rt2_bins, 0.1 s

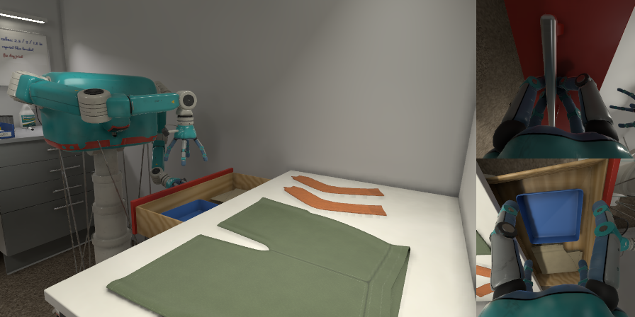R 444 99 939, 0 0 -100, -71 71 0, 126, tips 0 -73 123, 72 0 123, 0 72 123, -72 0 123. L 229 277 705, 95 14 -26, 8 73 68, 0, tips 0 7 118, 4 0 119, 0 -7 120, -4 0 118. Base. Camera 1304 -584 1177, -65 73 -21, 75 66 2

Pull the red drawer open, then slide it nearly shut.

0 128 127 128 128 128 128 0 128 128 128 128 128 128 128 128 128 128 128 128 128 128 128 128 128 128 255 128 132 130 134 128 130 128 123 131 123 128 130 128 128 128
